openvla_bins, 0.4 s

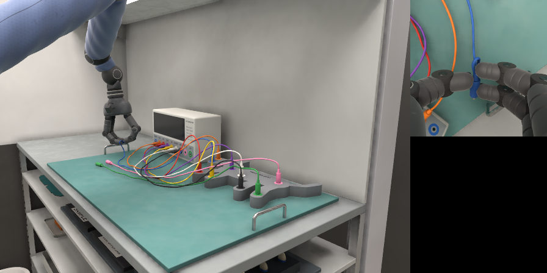R -319 27 1296, 11 98 15, -97 7 24, 2, tips 0 -18 159, 15 5 161, -15 9 161. Base. Camera 1230, 0 -98 -19

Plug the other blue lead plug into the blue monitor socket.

170 127 177 122 228 129 0 128 128 128 128 128 128 128 128 128 128 128 128
